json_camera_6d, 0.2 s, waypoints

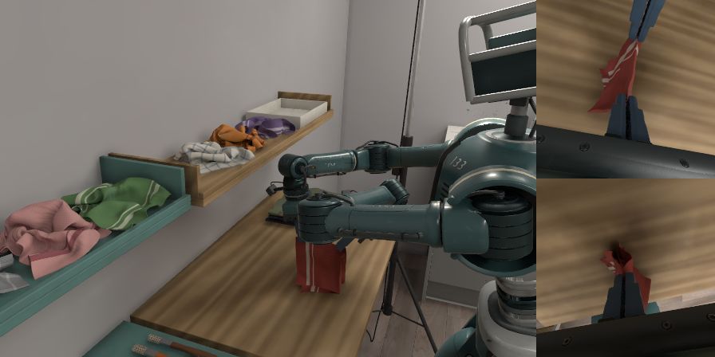R 95 163 1240, 14 94 31, 40 -35 85, 2. L 197 179 1199, -52 67 53, 41 -35 84, 3. Base. Camera 1509, 1 -94 -33
{"right": {"position": [0.095, 0.163, 1.240], "rotation": [-0.904, -0.004, 0.428, 0.403, -0.347, 0.847], "gripper": 0.002}, "left": {"position": [0.197, 0.179, 1.199], "rotation": [-0.750, -0.655, 0.091, 0.408, -0.349, 0.844], "gripper": 0.003}, "base": [0.000, 0.000, 0.000]}

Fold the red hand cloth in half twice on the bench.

{"right": {"position": [0.103, 0.149, 1.256], "rotation": [-0.903, -0.008, 0.430, 0.403, -0.364, 0.840], "gripper": 0.000}, "left": {"position": [0.206, 0.164, 1.215], "rotation": [-0.754, -0.652, 0.080, 0.407, -0.368, 0.836], "gripper": 0.000}, "base": [0.000, 0.000, 0.000]}
